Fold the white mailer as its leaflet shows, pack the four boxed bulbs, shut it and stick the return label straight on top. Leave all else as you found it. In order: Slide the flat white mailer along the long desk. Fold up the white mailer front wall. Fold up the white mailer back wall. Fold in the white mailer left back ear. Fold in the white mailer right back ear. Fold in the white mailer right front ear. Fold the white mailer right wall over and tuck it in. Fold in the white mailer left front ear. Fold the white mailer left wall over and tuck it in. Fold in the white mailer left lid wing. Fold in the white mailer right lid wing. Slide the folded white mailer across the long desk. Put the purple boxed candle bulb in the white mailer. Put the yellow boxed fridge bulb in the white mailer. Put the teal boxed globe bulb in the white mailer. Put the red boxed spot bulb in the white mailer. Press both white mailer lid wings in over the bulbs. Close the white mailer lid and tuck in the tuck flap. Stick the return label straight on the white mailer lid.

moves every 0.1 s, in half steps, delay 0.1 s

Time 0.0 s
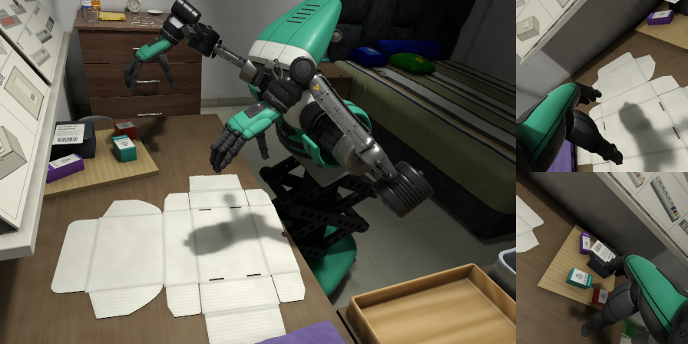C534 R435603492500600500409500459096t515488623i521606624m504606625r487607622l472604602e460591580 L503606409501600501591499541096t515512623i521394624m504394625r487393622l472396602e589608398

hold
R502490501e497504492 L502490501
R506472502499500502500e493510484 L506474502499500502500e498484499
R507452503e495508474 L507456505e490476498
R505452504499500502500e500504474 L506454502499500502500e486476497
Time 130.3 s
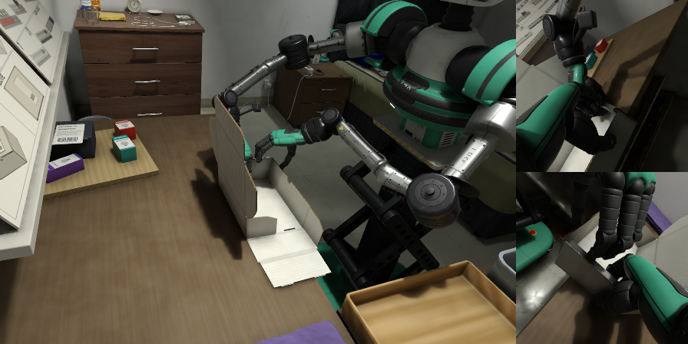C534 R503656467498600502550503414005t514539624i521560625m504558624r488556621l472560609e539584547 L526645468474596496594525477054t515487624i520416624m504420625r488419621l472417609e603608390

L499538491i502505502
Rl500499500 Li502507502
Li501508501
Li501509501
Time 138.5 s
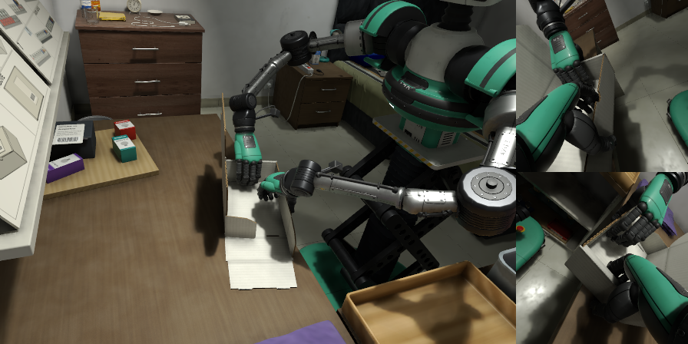C534 R510657468494600506535508406031t515524624i522571626m504569625r488570621l472572609e541582555 L532653428503598520552515416056t516488624i521417626m504417625r488417621l472415609e613589365

L501472438513480522500t499501500
L511470440516472526500
L523468449513460527500e597476463
Ri500504500 L532470459509450525500e596460465
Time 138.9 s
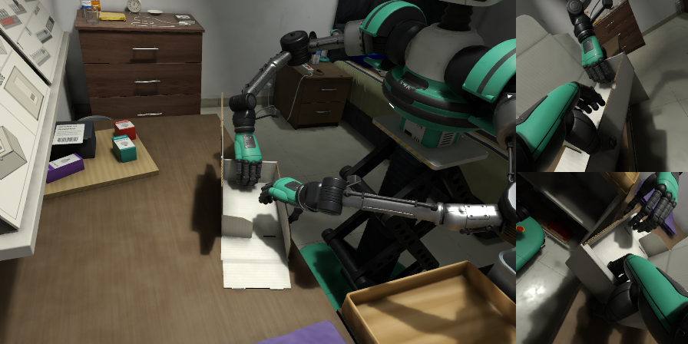C534 R510657467494600506535508407031t515524624i521571626m504569625r488570621l472572609e541582555 L534646416479594525566533433057t515489624i521417626m504417625r488417621l472415609e630586358

L528478473508458518500e572462477
L521492485504474510500
L515498489502480505500
Ri500503501 L514500491502482505500
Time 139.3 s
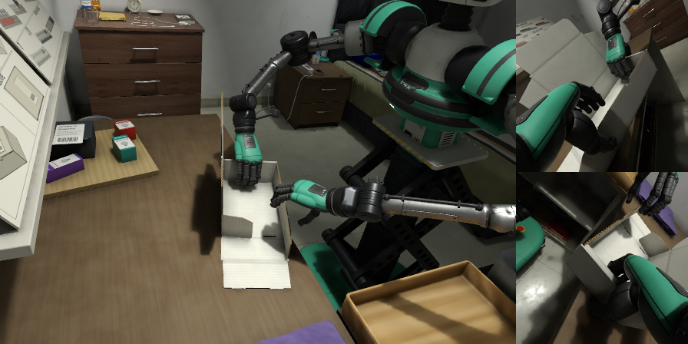C534 R510658468494600506535508407031t515524624i521571625m504569625r488570621l472572609e541582555 L538644412467592523575540448057t515489624i521417626m504417625r488417621l472415609e641579354

L514498493502482505500
L514498493502482505500
L515502489502480505500
Ri501503501 L519504486502478505500
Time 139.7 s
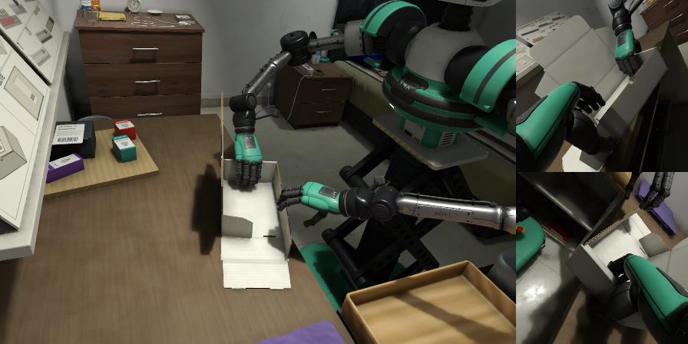C534 R510658467494600506535508407031t515524624i521571625m504569625r488570621l472572609e541582555 L542644410460590519580544459057t515489624i521417626m504417625r488417621l472415609e650583356

L519506484500476504500e557538525
Ri501502501 L519508484500476504500e555538530
L519508486500476504500e554544537
L522508483500472504500e562552550
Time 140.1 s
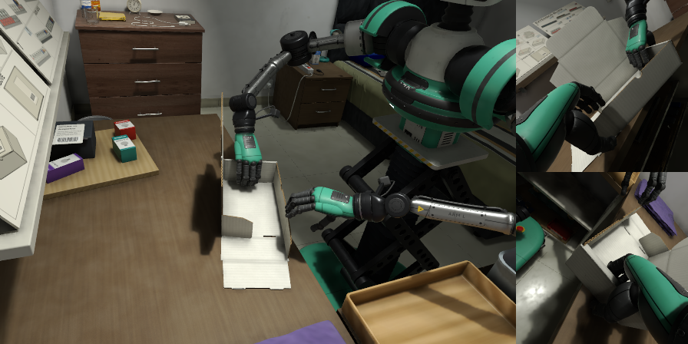C534 R510658467494600506535508407031t515524624i521571626m504569625r488570621l472572609e541582555 L546645407454588513584547473057t515489624i521417626m504417625r488417621l472415609e662592362

L530510480501462507500e579566577
L536514474501456509500e591574607
L531514476500464504500
Ri500502500
